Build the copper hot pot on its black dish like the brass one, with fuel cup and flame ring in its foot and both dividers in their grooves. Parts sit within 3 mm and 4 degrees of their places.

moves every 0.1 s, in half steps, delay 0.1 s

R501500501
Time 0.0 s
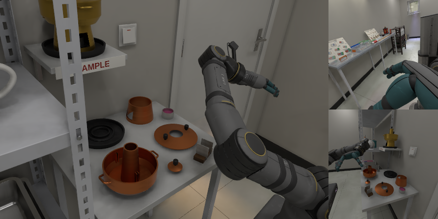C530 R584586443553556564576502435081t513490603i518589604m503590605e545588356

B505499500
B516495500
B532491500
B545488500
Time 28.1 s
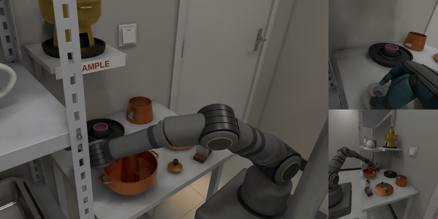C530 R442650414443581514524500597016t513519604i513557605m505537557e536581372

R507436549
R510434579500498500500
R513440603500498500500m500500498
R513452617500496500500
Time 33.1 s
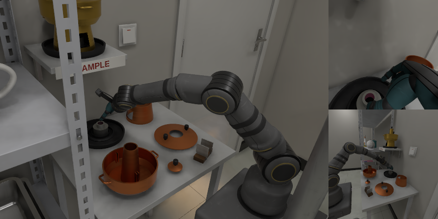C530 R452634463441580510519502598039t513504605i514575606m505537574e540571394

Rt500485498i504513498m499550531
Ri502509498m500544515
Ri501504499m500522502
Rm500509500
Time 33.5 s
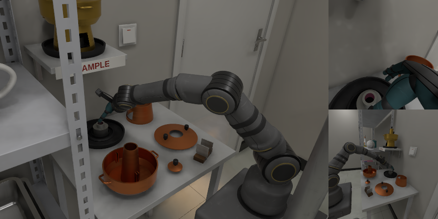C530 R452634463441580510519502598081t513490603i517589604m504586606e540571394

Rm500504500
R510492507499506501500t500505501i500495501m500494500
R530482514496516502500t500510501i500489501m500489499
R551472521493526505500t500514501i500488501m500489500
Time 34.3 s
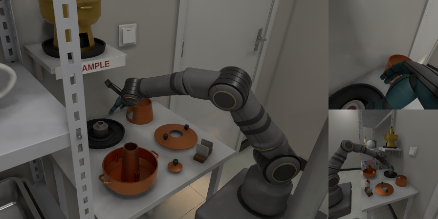C530 R465628469441578520543509590047t513509605i517569606m504568605e545567393

R566484535492544509500t500511500i500489500m500495500
R563486538492544509500t500503500i500494500m500495500
R562488539492544509500t500503500i500496500m500496500
R558490544495546509500t500502499i500498499m500498499
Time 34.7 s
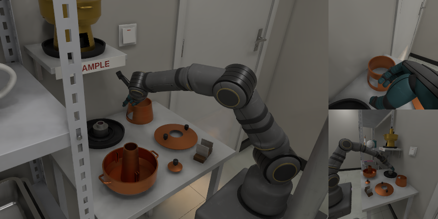C530 R475626475444577531564516575029t513518605i517559606m504560606e547566394

R556492545495546509500t500507499i500494499m500497499
R552494547496544510500t500501500i500499500m500499500
R549494550495544512500t500503500i500498500m500498500
R547498556496544513500t500498500i500503500m500500501
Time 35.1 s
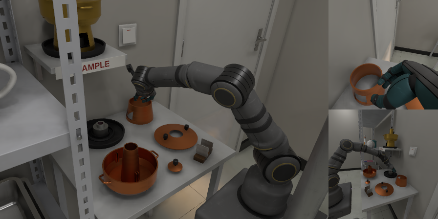C530 R485624483449574544580523555023t513522604i517556605m504558605e545567396

R544502559498544511500i500502500
R543508563498544511500
R539516567498544511500
R530526565501542511500
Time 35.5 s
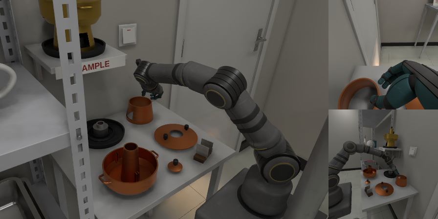C530 R492625494457572555590530532025t513520604i517558605m504558606e541571401

R519536557502536510500
R511536539502526507500
R504524522
hold
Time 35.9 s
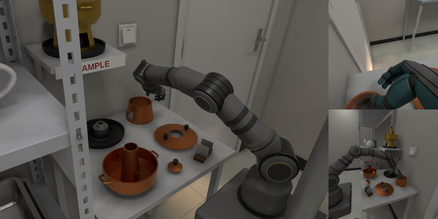C530 R495631502464570562593534516025t513520604i517558605m504558606e537578407

hold
R501498501
hold
R500510506
R499534513
R498552517
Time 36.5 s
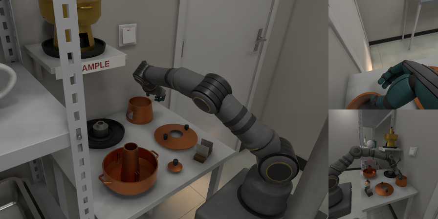C530 R495632502464569562593534516025t513520604i517558605m504558606e536579408

R498556520
R498544514
hold
R500510503
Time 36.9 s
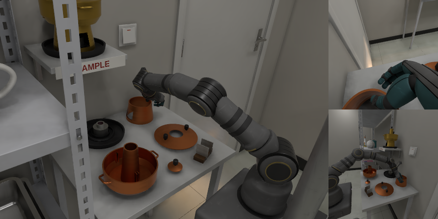C530 R495641505464570562593534516025t513520604i517558605m504558606e534583410

hold
hold
hold
Rt500504500i500496500m500494499
hold
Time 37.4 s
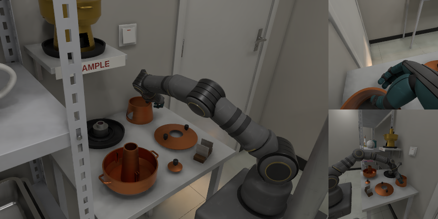C530 R495642505464569562593534516024t513521604i517557605m504557606e534584410

Rt500504500i500496500m500494499
Rt500503500i500496500m500495500
Rt500503500i500496500
Rt500503500i500496500m500496500
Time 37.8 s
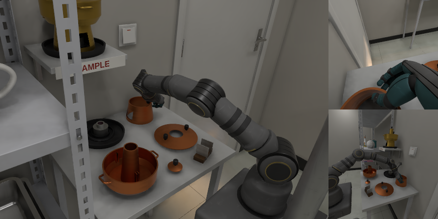C530 R495641505464569562593534516013t513525604i517552605m504550605e534584410

Rt500503500i500496500m500495500
Rt500503500i500496500m499500500
Rt499504500i500495500m500501500
Ri500495500
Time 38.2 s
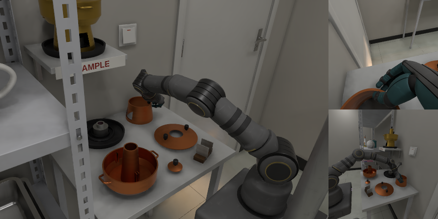C530 R495641505464569562593534516007t513529604i517547605m503549605e534584410

Rt500504500i500495500
Rt500501500i500498500m500499500
Rt501504498i500498498m500498499
Rt501505498i500497498m500497499
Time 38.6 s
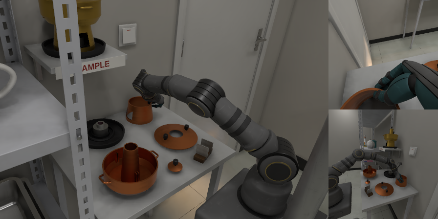C530 R494641505464569562593534516003t512530604i517543605m504549605e534584410

R501490501i500498499
R501470501500498500500t501506498i500498499
R494450497500488500500t501508498i500497499m500497499e520472499
R484436491500474500500i500496498
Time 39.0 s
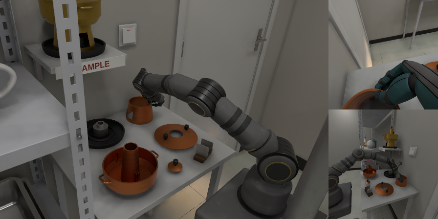C530 R494638505463570562593534517002t511531604i518542604m504549605e535582410

R472434483500464500500t503509498m500495498
R465436479500456503500t504511496i499497499
R459440477500454503500t505513495m500492496
R458450475499454501500t502511496i499495498m500495498
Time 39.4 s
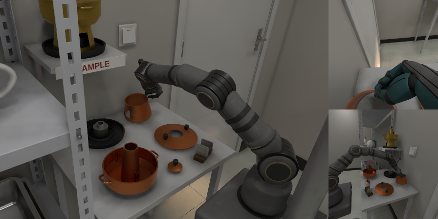C530 R488627502449569551586534539000t512535603i517542604m503545604e541574408

R453458474500454500500i499493497
R453464474500454500500t501496502i500500501m500502502
R450470474500454500500t501500502i501500501m500498502
R449476473500454500500
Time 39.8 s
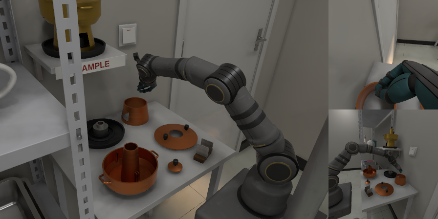C530 R480620497438569536572534560000t512534604i517543606m503544605e545570407

R447480472500454500500t501502500i500498499m500501500
R447486472500454500500t502507498i499495498m500498499
R458490478500464500500t501505498i499496498m500499499
Ri500497499
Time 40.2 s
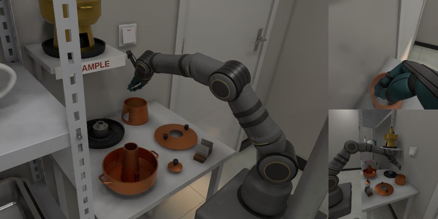C530 R470618491431570518554533577000t512535604i517542605m503543605e547568408

hold
hold
hold
R520496505500512500500t501502499i499498499m501500500
R540494509500524500500t501496500i500504500m500506500
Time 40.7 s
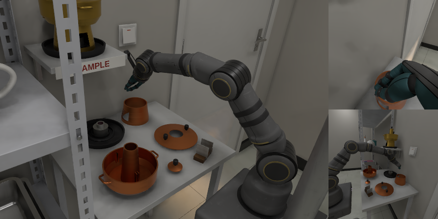C530 R469618491430570516552534579000t512535604i518542605m503543605e547568408

R555496514500536500500t501489501i500510500m500512501
R557502514500542500500t501486500i500515500m500513500
R553510516500544500500m500510500
R549518514500546500500t500494500
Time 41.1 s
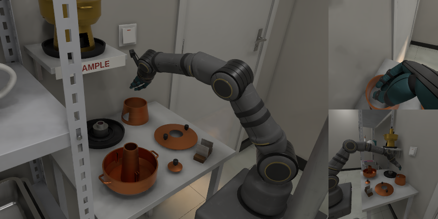C530 R478617493435570530567534566017t512525604i518553605m504554605e547567405

R545524516500546500500
R542530516500546500500
R538536518500546500500
R532544518500544500500
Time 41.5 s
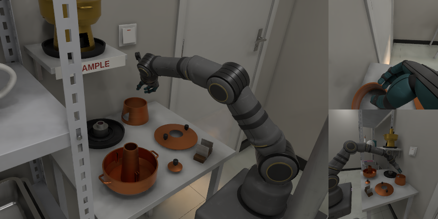C530 R486622496445569546582534546025t512521605i518558605m504558605e543570404

R522550520500540500500
R512550519500536500500
R506536514500524500500
hold
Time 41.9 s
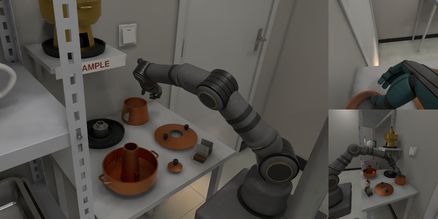C530 R490630500457569558590534526025t512521605i518558605m504558605e537577407

R503506503
hold
hold
R498522509
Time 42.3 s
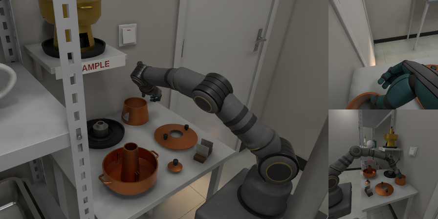C530 R490631500459569559591534523025t512521605i518558605m504558605e537578407

R495544517501500499500
R494558522
R497552519
R499534513
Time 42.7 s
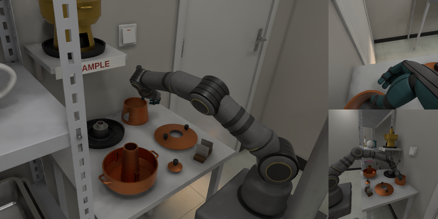C530 R489638503460569560591533523025t512521605i518558605m504558605e534583409

hold
hold
hold
Rt500504500i500498500m500498500
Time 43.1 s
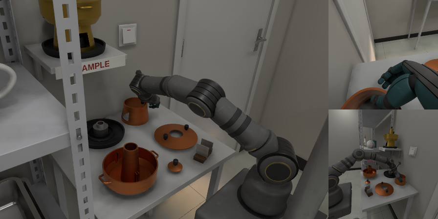C530 R489642504460569560591533523025t512521605i518558605m504558605e534584410

Rt500506500i500495500m500496500
Rt500506500m500496500
Rt500505500i500495500m500496500
Rt500505500i500495500m500496500
Rt500505500i500495500m500496500
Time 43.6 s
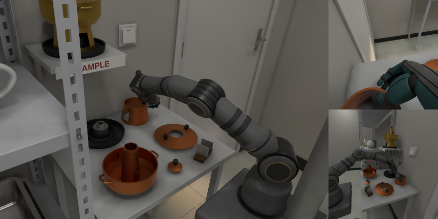C530 R489642504460569560591533523013t513527605i518552605m504553605e534584410

Rt500505500i500495500m500496500
Rt500505500i500495500m500496500
Rt500502500i500495500m500495500
Rt500502499m500499500
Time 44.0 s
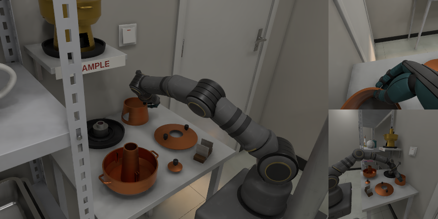C530 R489642504460569560591533523004t512531605i518546606m504550606e534584410

Rt501509497i500496498m500498498
Rt502515494i499494496m500496497
R500498500t502518493i499492496m500494497
R500480500500498500500
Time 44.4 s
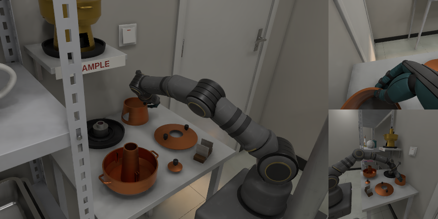C530 R489642504460569560591533523001t512533604i517543604m504550605e534584410

R499460499499494501500m500493497
R490442491499480501500t504515494
R482436481499468501500m501492496
R472436472501456501500
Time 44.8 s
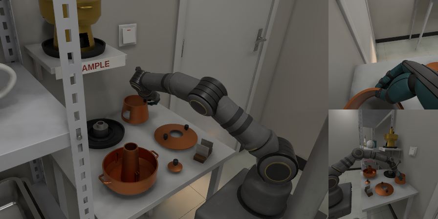C530 R488635503456570557590533529000t510534604i517543604m503551606e537579408

R467442471501454501500
R463450469500452500500
R460458470499452501500
R457466467499452501500
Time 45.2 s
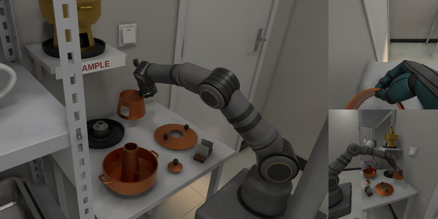C530 R482626497442569543579533552000t510534604i517542604m504550605e543571406

R456470468499454501500
R453476469500454500500t506515494i500494497m499491496
R450480472500452500500
R449486470499452501500
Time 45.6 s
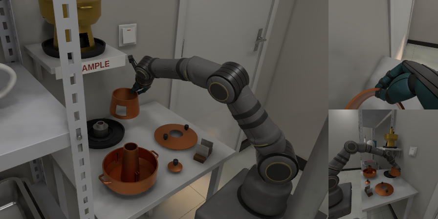C530 R473621491433570525561533572000t510534604i517542604m504550605e547568406

R447492472499452501500
R447498472499452501500
R448504474500452503500
R446510476500452503500t507515494m501493497
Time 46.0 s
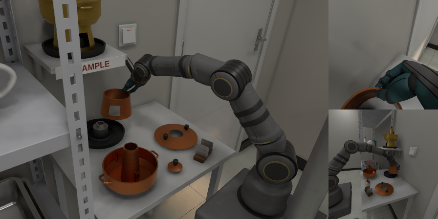C530 R464621485428570505538533586000t511534604i518543604m503549605e548568410

R446516476499454501500
R445524477499454501500
R445528477499454501500
R445536480499452501500
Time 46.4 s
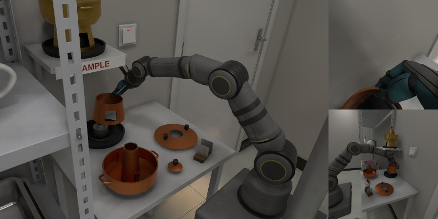C530 R454624480429569485513533593000t511534604i518543604m504550605e547572416

R447542482500452500500
R454546485499458501500
R463544488499466501500
R477530493499478501500
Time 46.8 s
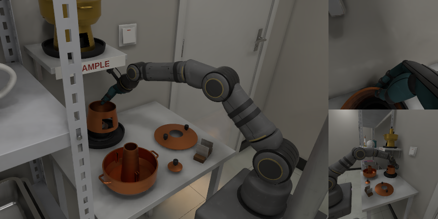C530 R445631477436569467488533594000t511534604i518543604m504550605e544580424

Rt507515494m500492496
hold
hold
hold
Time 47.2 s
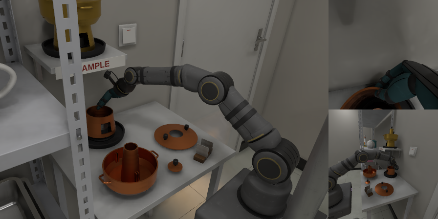C530 R443634476438569463481533592000t512534604i518543604m503549605e543582426

hold
hold
R503500500499500499500
hold
hold
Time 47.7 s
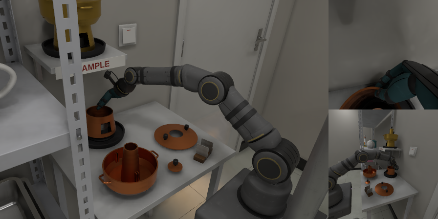C530 R443634476438569462481533592000t512534604i518543604m503549605e543582426

hold
R503510500503500500500
R503524500506500500500
R503528500507500498500
R501522501
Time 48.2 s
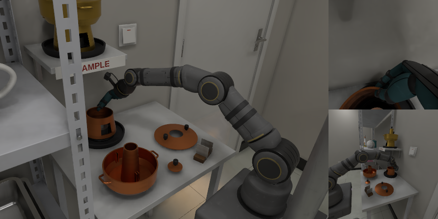C530 R443637476439570464481531593000t512534604i518543604m503549605e543582425

R501512501503500500500
hold
hold
hold
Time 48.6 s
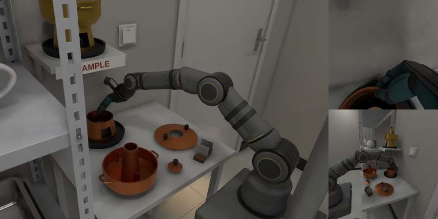C530 R443639476439571466481529594000t512534604i518543604m503549605e543582425

Rt506512495i499496498m500494497
Rt502504499i500499500m500498499
Rt500499500i500501500m500501500
Rt500499500i500501500m500502500
R500500500t500498500i500502500m500503500
Rt500498500i500502500m500503500
Rt500493500i500507500m500506500
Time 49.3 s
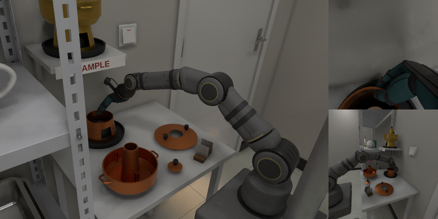C530 R443640476439571465481530594005t512531604i518545604m503552604e543582425

Rt501491500i500510501m500506501
Rt501493500i500509501m500504501
Rm500501501
hold
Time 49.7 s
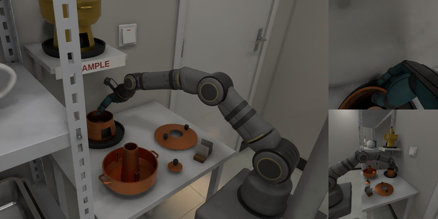C530 R443640476439571465481530594021t513523604i518556605m503557606e543583425

Rt500499500i500501500
R501496501i500501500
R509478502
R519458503
R538438497
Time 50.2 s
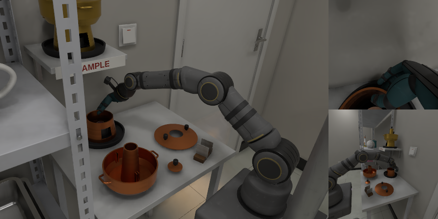C530 R444637476439571465481530594022t513522604i518557605m503557606e544581425

R559430488
R585446471
R604472453
R614498441
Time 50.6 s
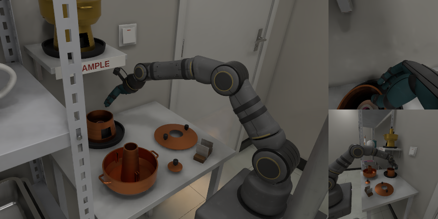C530 R456627472438571466481529594022t513522604i518557605m503557606e555568420

R614512439
R600516445
R582514453
R552508472
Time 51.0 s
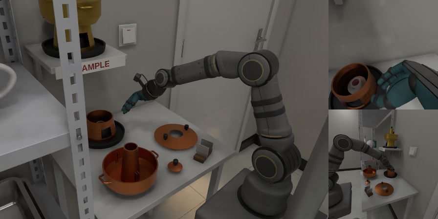C530 R474629462438571466482529594022t512522604i518557605m503557606e568559411

R526504486
hold
hold
hold
hold
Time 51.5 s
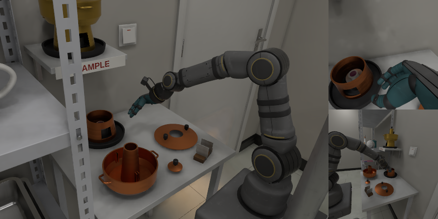C530 R477630460439571465481530594022t513522604i518557605m503557606e570557410

hold
hold
R499500501
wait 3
B499499500
B493493500
R501498501 B482483501
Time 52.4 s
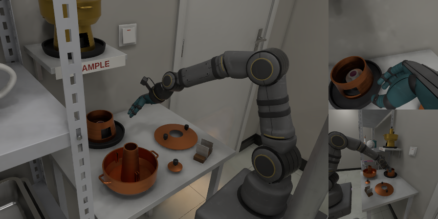C530 R477630460439571465481530594022t513522604i518557605m503557606e571557410

B472474501
B468470501
B471473501
B480482501
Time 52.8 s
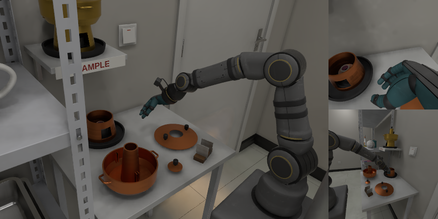C530 R493630460439571465481530594022t513522604i518557605m503557606e588557409

hold
hold
hold
hold
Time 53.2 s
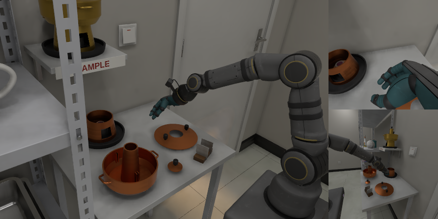C530 R497630459439571465481530594022t513522604i518557605m503557606e590557409

hold
hold
R524500494503506494500t500502500i500498500m500497500
R549500487508512488500t500503499m500498499
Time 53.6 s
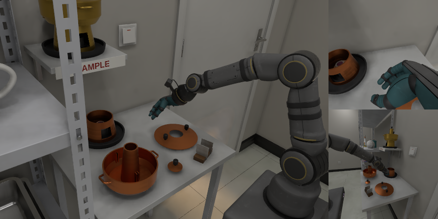C530 R498630459439572466482530594021t513522604i518556605m503556606e591557408

R573496479512520481500t501508499i500495499m500497499
R582492474513526474500t500501500i500499500
R585490474514530470500t501506499i500496499m500497500
R585488477514530467500t500497501i500501501m500500501
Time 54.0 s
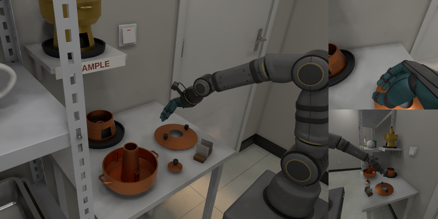C530 R511630455446581479498524597013t513527604i518553605m503553605e597554398

R582488480514530467500
R581488481511532467500
R580490480511532467500i500501500m500501500
R580494480509532466500
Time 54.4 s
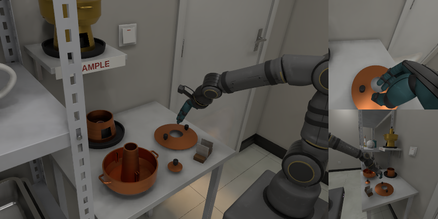C530 R525628452459591493519516597017t513525605i518554606m503554606e604553391

R581498479508532464500
R581504479505532464500
R582512480504530463500
R578524482502530464500
